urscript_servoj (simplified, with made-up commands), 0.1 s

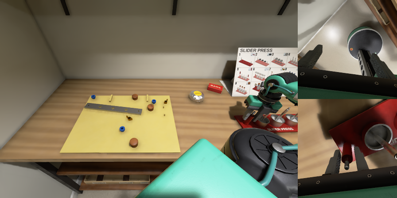R joints 87 138 -94 117 -91 84 -149, 129 -682 58, 1 0 -100, -79 -62 0, 31. L joints 6 122 23 126 132 -93 42, 349 351 328, 0 0 -100, 0 -100 0, 110. Torso joints 611. Base. Head -37 42. Camera 118 -51 530, 60 -45 -66, -61 -80 0
right: servoj([1.5263, 2.4008, -1.6324, 2.0471, -1.5839, 1.4652, -2.5924])
right: rq_move(183)
left: servoj([0.1113, 2.1236, 0.3987, 2.2013, 2.3113, -1.6151, 0.7306])
left: rq_move(0)
set_torso([0.611])
set_base([0.000, 0.000, 0.0000])
set_head([-0.6502, 0.7257])

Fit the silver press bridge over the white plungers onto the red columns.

right: servoj([1.5159, 2.4019, -1.6002, 2.0510, -1.5659, 1.4843, -2.5901])
set_base([0.000, 0.000, 0.0002])
set_head([-0.6472, 0.7262])
